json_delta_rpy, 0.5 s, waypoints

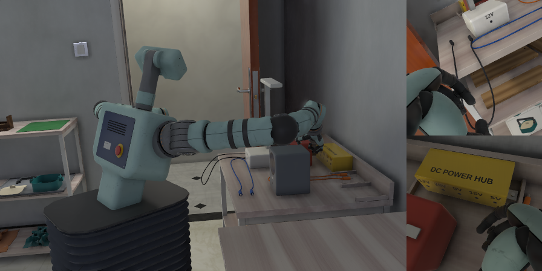R 649 -303 101, 1 76 -65, 66 -50 -57, 38, tips 13 5 95, 13 74 96, 5 37 62. L 413 185 40, -19 -32 -93, -87 50 0, 13, tips 14 -21 90, 15 -58 92, 5 -37 62. Base. Camera -559 -1241 574, 58 77 -26, 78 -62 -6

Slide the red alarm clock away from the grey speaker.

{"right": {"position": {"x": 0.9, "y": 2.0, "z": -8.9}, "rotation": {"roll": -1.6, "pitch": 0.3, "yaw": 0.7}, "grip": 0.46, "thumb": {"thumb_x": 0.0, "thumb_y": -0.2, "thumb_z": 0.0}, "middle": {"middle_x": 0.2, "middle_y": 0.0, "middle_z": 0.3}}, "left": {"position": {"x": -0.1, "y": 0.1, "z": -0.9}, "thumb": {"thumb_x": -0.4, "thumb_y": 0.3, "thumb_z": 0.1}, "index": {"index_x": 0.0, "index_y": -0.1, "index_z": 0.0}, "middle": {"middle_x": 0.0, "middle_y": 0.0, "middle_z": -0.3}}, "base": {"forward": -0.1, "left": 0.0, "turn_left": 0.0}}
